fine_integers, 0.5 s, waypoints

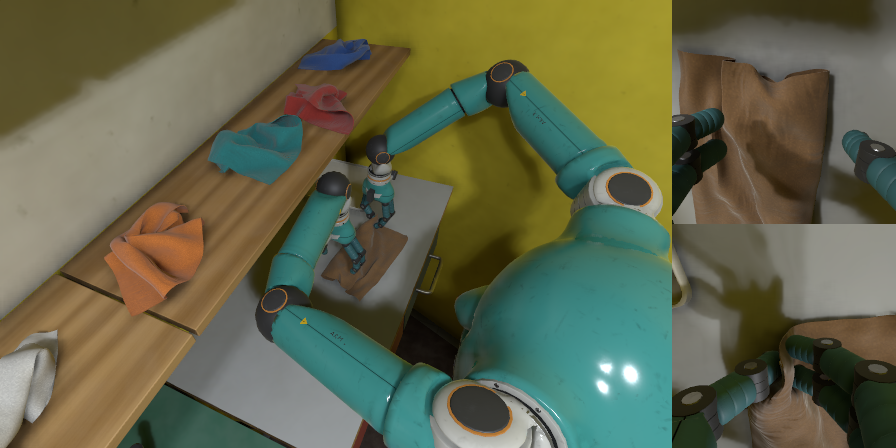R 537 -212 858, 3 4 -100, -99 -11 -4, 0, tips 0 -8 146, 12 9 147, -12 9 148. L 513 -31 883, 3 -1 -100, 99 12 3, 78, tips 0 48 146, 12 -47 147, -12 -47 147. Base. Camera 50 418 1659, 50 -49 -71, -75 -66 -7
53735,-21180,85785,-22995,20623,48,0,0,-796,14633,1151,896,14732,-1152,903,14775,51250,-3103,88295,20644,23244,149,7849,0,4840,14562,1152,-4746,14684,-1151,-4692,14701,0,0,0

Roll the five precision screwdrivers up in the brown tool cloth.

53982,-20796,88057,-22491,20163,-144,0,0,292,14183,1152,120,14367,-1151,-42,14397,51928,-5495,88489,20324,22891,286,7910,0,4900,14557,1151,-4797,14681,-1152,-4741,14698,7,2,1
